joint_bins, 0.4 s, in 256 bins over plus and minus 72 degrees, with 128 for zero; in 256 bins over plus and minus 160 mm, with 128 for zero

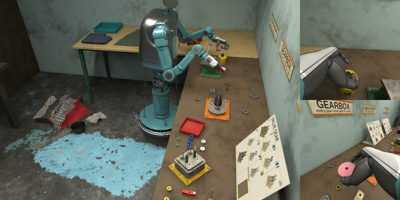R joints 18 13 0 132 -7 -92 80, 517 -302 195, 63 31 -71, 43 -90 -1, 34, tips 15 13 124, 14 79 125, 6 45 62. L joints 21 28 -18 118 25 -66 67, 531 160 125, 24 -62 -75, -93 -37 1, 25, tips 17 -19 107, 17 -74 108, 6 -44 68. Torso joints 307. Base. Camera 458 -1973 1086, -23 78 -58, 97 24 -5

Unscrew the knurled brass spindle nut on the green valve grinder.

128 128 128 128 128 128 128 51 128 128 128 128 128 128 128 128 128 150 136 124 116 184 124 90 71 128 128 128 128 128 128 128 128 132 128 128 128 128
